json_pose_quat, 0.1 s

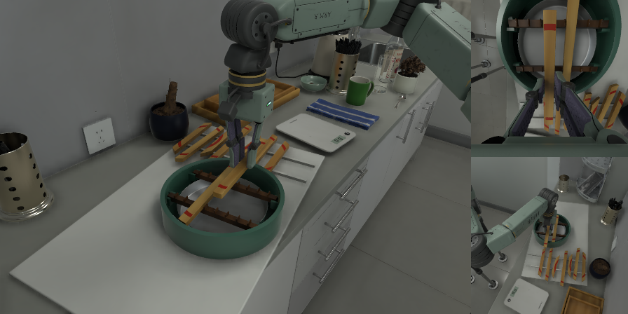R 640 31 115, -1 0 -100, 100 2 -1, 17. Base. Camera 402 524 467, 39 -74 -54, -88 -48 2
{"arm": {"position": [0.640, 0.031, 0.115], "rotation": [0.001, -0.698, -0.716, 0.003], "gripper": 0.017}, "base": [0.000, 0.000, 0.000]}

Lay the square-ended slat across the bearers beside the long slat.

{"arm": {"position": [0.650, 0.074, 0.110], "rotation": [0.001, -0.699, -0.715, 0.000], "gripper": 0.009}}
